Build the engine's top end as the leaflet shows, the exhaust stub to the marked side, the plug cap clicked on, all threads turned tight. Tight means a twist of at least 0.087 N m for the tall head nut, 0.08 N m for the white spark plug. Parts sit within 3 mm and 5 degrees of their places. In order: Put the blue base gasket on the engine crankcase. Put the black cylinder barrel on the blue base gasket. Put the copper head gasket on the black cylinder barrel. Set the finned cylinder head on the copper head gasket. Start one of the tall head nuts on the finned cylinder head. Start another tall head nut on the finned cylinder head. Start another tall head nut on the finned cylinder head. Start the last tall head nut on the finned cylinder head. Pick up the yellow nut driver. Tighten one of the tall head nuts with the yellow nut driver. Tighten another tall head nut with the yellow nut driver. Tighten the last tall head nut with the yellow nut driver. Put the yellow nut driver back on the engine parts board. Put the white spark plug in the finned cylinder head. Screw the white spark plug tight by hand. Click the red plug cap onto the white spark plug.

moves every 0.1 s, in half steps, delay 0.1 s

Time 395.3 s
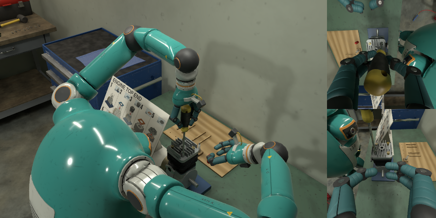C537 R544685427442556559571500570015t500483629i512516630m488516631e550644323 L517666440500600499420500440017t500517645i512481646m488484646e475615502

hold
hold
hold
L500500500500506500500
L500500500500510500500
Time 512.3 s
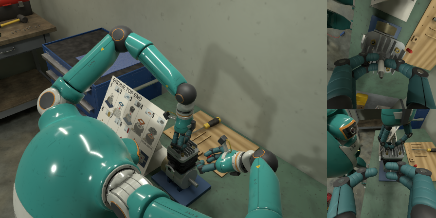C537 R534685419442556559571500570015t500483629i512516630m488516631e541645315 L518702450500600500562500578009t500514629i512487631m488490630e464612491

L502502501502600501500i500508496m500505497
L499502502502600501500t500494497i500508496
L499502502502602501500t500493496i500509496m500506496
L501502502501602502500
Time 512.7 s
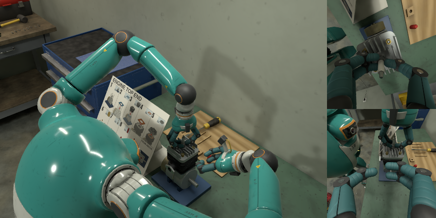C537 R534685419442556559571500570015t500483629i512516630m488516631e541645315 L518702449500600500599500516008t500514629i512488631m488490630e465618497

L501502502501598502500e504522516
L501502502500586500500
L501502502500574500500
L501502502502568501500
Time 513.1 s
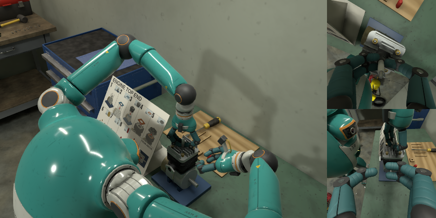C537 R534685419442556559571500570015t500483629i512516630m488516631e541645315 L518702449500600500587500450008t500514629i512488631m488490630e466623500

L501502502502568501500
L501502502500568500500
L501502502499566502500
L501502502501566502500
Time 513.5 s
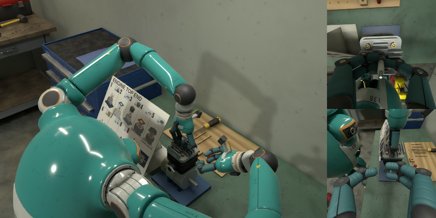C537 R534685419442556559571500570015t500483629i512516630m488516631e541644315 L518702449501600500557500418008t500514629i512488631m488490630e467627503

L501502502502568501500
L501502502500568500500e500510506
L501502502499566502500
L501502502499566502500
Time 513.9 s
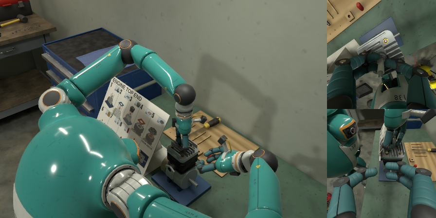C537 R534685419442556559571500570015t500483629i512516630m488516631e541645315 L518702449500600500505500400008t500514629i512488631m488490630e467630504

L501502502499568502500
L501502502502568501500
L501502502502566501500
L500502500499566502500
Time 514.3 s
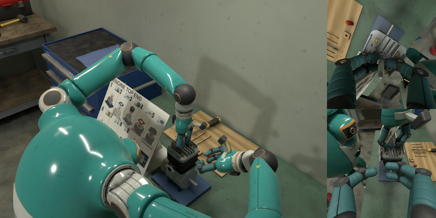C537 R534685419442556559571500570015t500483629i512516630m488516631e541645315 L518702449500600500456500410008t500514629i512489631m488490630e468633505

L499502502499566502500
L499502502501568502500
L499502502502568501500
L499502502499568502500e501508502
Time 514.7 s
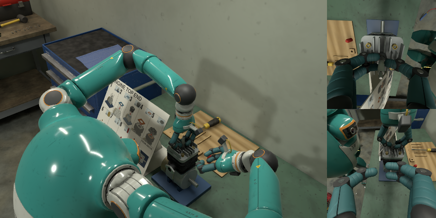C537 R534685419442556559571500570015t500483629i512516630m488516631e541645315 L518702449500600500419500442007t500514629i512489631m488491630e469637506

L500502500499568502500
L500502500501566502500
L500500500502564501500
L501500502500550500500t500492496i500508496m500503499
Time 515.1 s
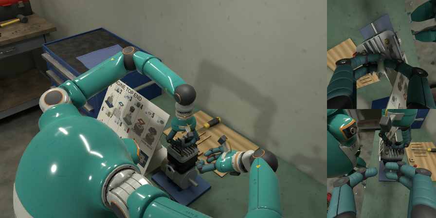C537 R534685419442556559571500570015t500483629i512516630m488516631e541644315 L518702449500600500401500487005t500513629i512489631m488493628e469639507

L501500502499532502500
L501502502499524502500
L501502502500522500500m500502500
L501502502500522500500
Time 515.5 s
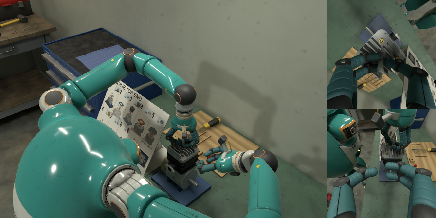C537 R534685419442556559571500570015t500483629i512516630m488516631e541644315 L518702449500600500401500512004t500513629i512489631m488495628e469640507

L500500500500498500500i500510495
hold
hold
hold
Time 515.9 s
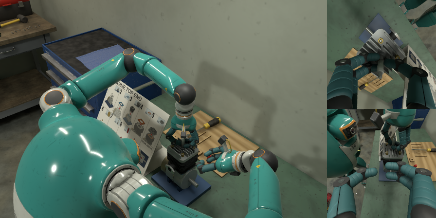C537 R534685419442556559571500570015t500483629i512516630m488516631e541645315 L518702450500600499401500513004t500513630i512488632m488496628e469641507

hold
Lt500493496i500508496m500501500
L502502501500498500500t500497499i500503499
Lt500501500i500500499m500499500
Lt500502499i500498499m500498500
L501502498501498502500t500503499i500497499m500496500
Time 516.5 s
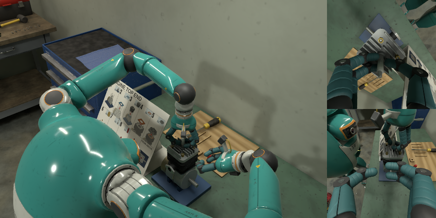C537 R534685419442556559571500570015t500483629i512516630m488516631e541644315 L518702450500600499401500513007t500515630i512487632m488495628e469641508

L501502498502490501500t500504500i500496500m500495501
L501500496500454500500t500505500i500494500m500488502
L499500496499416498500t500503500i500495500m500489502
L501500498499396498500
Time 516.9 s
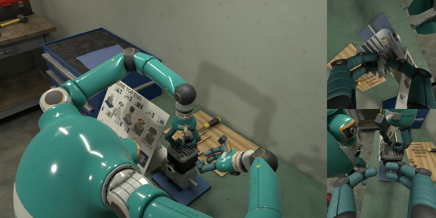C537 R534685419442556559571500570015t500483629i512516630m488516631e541644315 L518702450500600499401500489018t500520630i512483631m488487629e469640507

L500500500500392500500i500499500m500496501e496476493
L502500501500390500500
L502500501501390498500t500493500i500504500m500503501
L500502500499390498500t500494500i500505500m500504501
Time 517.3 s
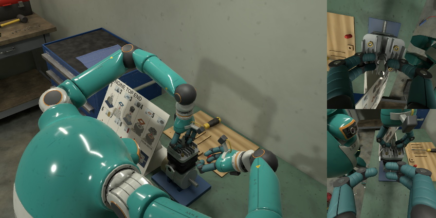C537 R534685419442556559571500570015t500483629i512516630m488516631e541645315 L518702449500600500438500421022t500520629i512481631m488482630e468636506

L500500500499392498500t500495500i500505500m500505500e496476493
L502500501499392498500t500497500i500505500m500505500
L501500502498398499500t500497500i500505500m500505500
L501500502500436500500t500497500i500505500m500505500
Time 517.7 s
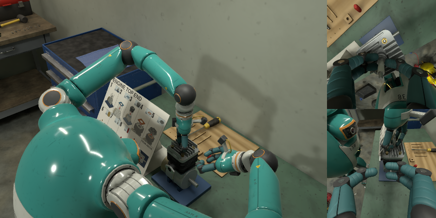C537 R534685419442556559571500570015t500483629i512516630m488516631e541645315 L518702449500600500513499401011t500515630i512487631m488487631e468631504

Lt500502500i500506500m500505500
Lt500502499i500501499m500505500
Lm500505500
Lt500495498i500503498m500502498
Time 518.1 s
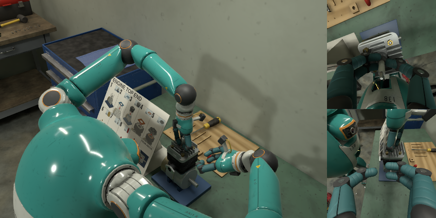C537 R534685419442556559571500570015t500483629i512516630m488516631e541645315 L518702450500600500531500405008t500516630i512491631m488492631e467630504

Lt500491496i500506497m500504496
Lt500489495i500508496m500504496
Lt500490495i500508496m500506496
hold
Lt500490494i500509495
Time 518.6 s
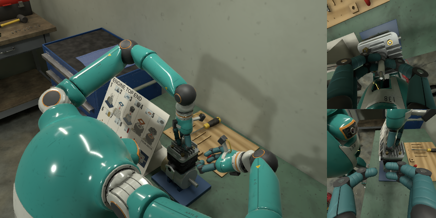C537 R534685419442556559571500570015t500483629i512516630m488516631e541645315 L518702449500600500531500405005t500514629i512490631m488493630e467630504

L502500501500504500500
L502500501500518500500
L502500501500530500500
L502500501500536500500
L502500501500538500500
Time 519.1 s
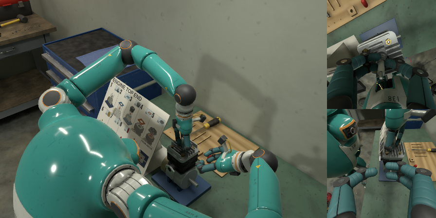C537 R534685419442556559571500570015t500483629i512516630m488516631e541645315 L518702449500600500520500402005t500514629i512490631m488493630e468631504

L502500501499540502500
L502500501499540502500
L502500501500540500500
L502500501500538500500e499502504
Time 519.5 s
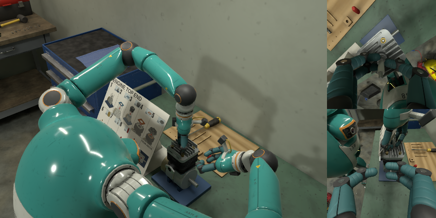C537 R534685419442556559571500570015t500483629i512516630m488516631e541645315 L518702449500600500493500400005t500514629i512490631m488493631e468633505

L502500501499538502500
L502500501499536502500
L502500501498524499500
L502500501498510499500
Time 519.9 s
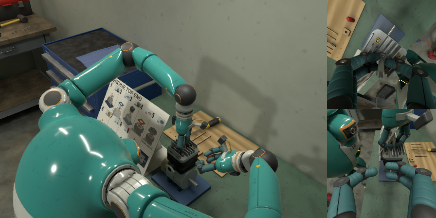C537 R534685419442556559571500570015t500483629i512516630m488516631e541644315 L518702449500600500467500406006t500514629i512489631m488494631e468634505

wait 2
Lt500495497i500506498m500503498
L502500501500502500500t500501500i500501500m500501500
Lt500502500i500499500m500498500
Lt500502500i500497500m500496500
Lt500503500i500495500m500495500
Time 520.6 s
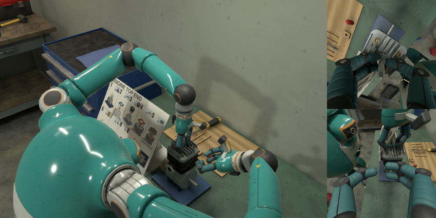C537 R534685419442556559571500570015t500483629i512516630m488516631e541644315 L518702450500600500463500407007t500516630i512489631m488494631e468634505

Lt500507500i500491500m500487500
Lt500508500i500492500m500484500
Lt500504500
Lt500500501m500495500
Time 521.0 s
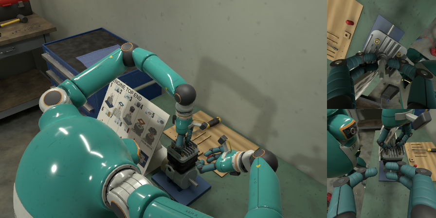C537 R534685419442556559571500570015t500483629i512516630m488516631e541644315 L518702450500600500463500407023t500522630i512481631m488483630e468634505

Lt500499500m500501500
Lt500499500m500502500
hold
hold
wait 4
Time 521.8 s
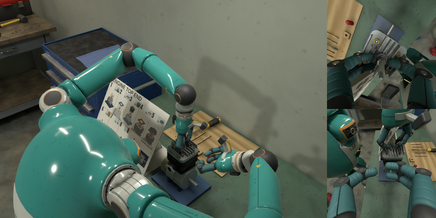C537 R534685419442556559571500570015t500483629i512516630m488516631e541644315 L518702449500600500462500407026t500522630i512479631m488479630e468634505

hold
hold
hold
hold
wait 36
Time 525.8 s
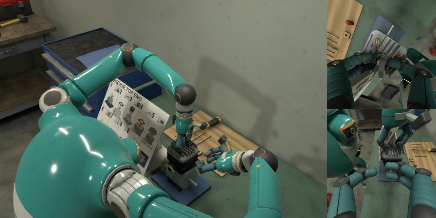C537 R534685419442556559571500570015t500483629i512516630m488516631e541644315 L518702449500600500462500407026t500522630i512479631m488479630e468634505

hold
hold
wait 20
L500486500
L500466500
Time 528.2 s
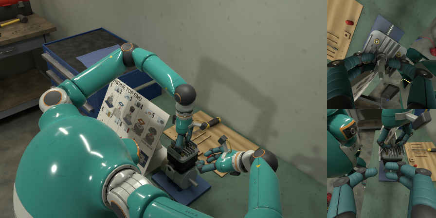C537 R534685419442556559571500570015t500483629i512516630m488516631e541644315 L518702449500600500462500407026t500522630i512479631m488479630e468634505

L500436500
L505414506500498500500t500504500i500496500m500496500
L525412522498488493500
L546430541498478487500
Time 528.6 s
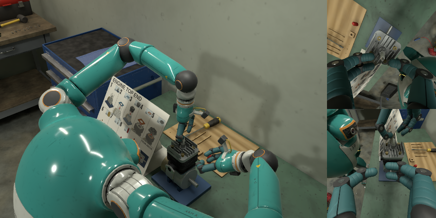C537 R534685419442556559571500570015t500483629i512516630m488516631e541644315 L519687450501600500464500407030t500524630i512477631m488477630e466628504

L563460556497472482500e486484504
L571484563497470480500
L575494564498468479500
L573502563498468479500
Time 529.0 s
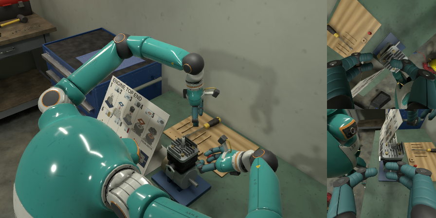C537 R534685419442556559571500570015t500483629i512516630m488516631e541645315 L533680462514599499484501401034t500526630i512475631m488475630e463625505

L573514563498468479500
L570532560499470481500
L553562547500476485500
L535592529499486489500
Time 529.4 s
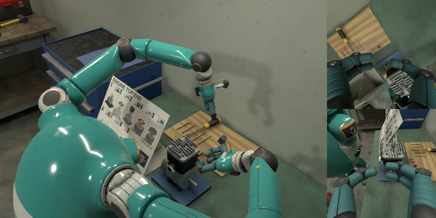C537 R534685419442556559571500570015t500483629i512516630m488516631e541645315 L549684475527596502507500400034t500526630i512475631m488475630e465629506

L517608513500494494500
L505612504501498496500
L500612500
L500612500e511550505
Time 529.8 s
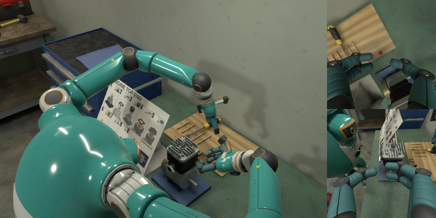C537 R534685419442556559571500570015t500483629i512516630m488516631e541645315 L552707478530595503512500401034t500526630i512475631m488475630e467640509

L499610502
L499608502
L500598500
L500584500
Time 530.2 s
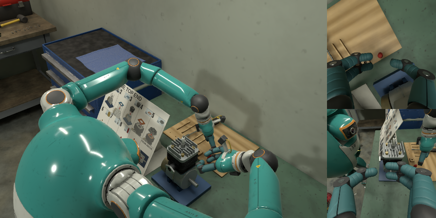C537 R534685419442556559571500570015t500483629i512516630m488516631e541644315 L552730478530595503512499401034t500526630i512475631m488475630e470652510

L500558500
L500536500
L500516500
hold
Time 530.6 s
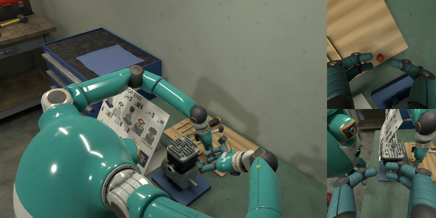C537 R534685419442556559571500570015t500483629i512516630m488516631e541644315 L552742477531595503512499401034t500526630i512475631m488475630e471660509

hold
Le503492497
Le508470488
L502498501e513450477
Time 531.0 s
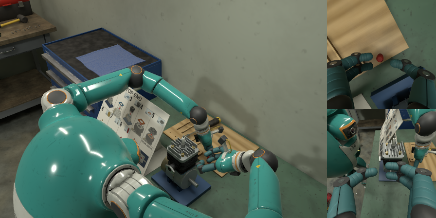C537 R534685419442556559571500570015t500483629i512516630m488516631e541645315 L552742477531595503512499401034t500526630i512475631m488475630e471660509

Le515444471
L500498500e516446467
L501498498e515450463
Le514454458
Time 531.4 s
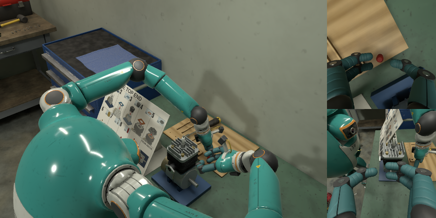C537 R534686419442556559571500570015t500483629i512516630m488516631e541644315 L552742477531595503512499401034t500526630i512475631m488475630e474649503

L502496499e513458456
L501498498500502500500e512462458
Le512468458
L500500500e511472457
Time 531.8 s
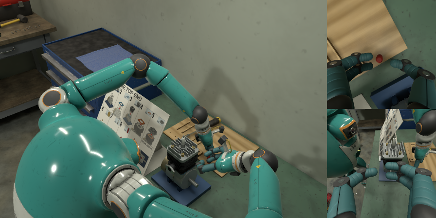C537 R534686419442556559571500570015t500483629i512516630m488516631e541644315 L552742477531595503512500401034t500526630i512475631m488475630e477640494

L502496501e508480465
Le503490482
hold
hold
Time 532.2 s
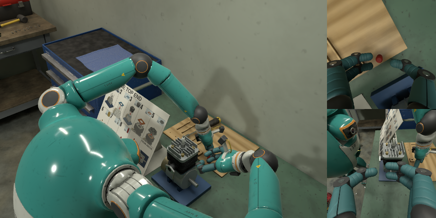C537 R534685419442556559571500570015t500483629i512516630m488516631e541644315 L552742478530595503512500401034t500526630i512475631m488475630e479636487

hold
hold
L500502500499496502500
L499508504499492504500
L496516505498486506500
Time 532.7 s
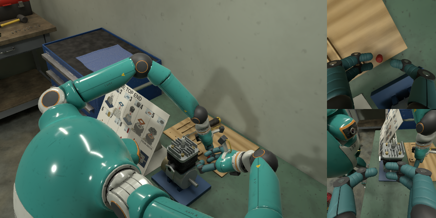C537 R534685419442556559571500570015t500483629i512516630m488516631e541644315 L552742478530595503512500401034t500526630i512475631m488475630e479636487

L496526507500482508500
L496536505500486508500
L499540504e508540509
L499536502e502536513
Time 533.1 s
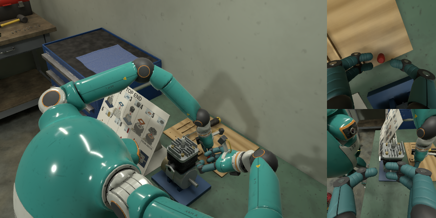C537 R534685419442556559571500570015t500483629i512516630m488516631e541644315 L551747479524597506523500403034t500526630i512475631m488475630e481641486

L500528500e502526509
L500516500e502518507
L498512499e500514508
hold
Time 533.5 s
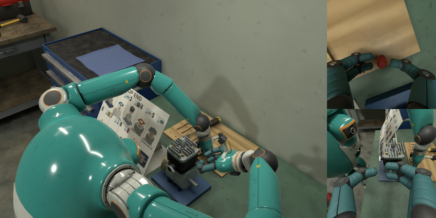C537 R534686419442556559571500570015t500483629i512516630m488516631e541644315 L551753479524597506524500403034t500526630i512475631m488475630e482647488

hold
hold
hold
Lt500494500i500505500m500504500
Lt500493500m500505500
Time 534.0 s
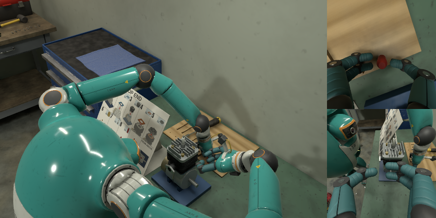C537 R534685419442556559571500570015t500483629i512516630m488516631e541645315 L551754479524597506524500403034t500526630i512475631m488475630e481648489

Li500505500m500505500
Li500505500m500505500
Li500505500m500505500
Lt500498500i500505500m500505500
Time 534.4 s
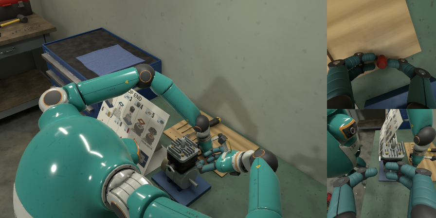C537 R534685419442556559571500570015t500483629i512516630m488516631e541645315 L551754479524597506524500403022t500519630i512481631m488481630e481648489

Lt500497500i500505500m500505500
Lt500496500i500505500m500505500
Lt500496500i500505500m500505500
Lt500501499i500500499m500505500
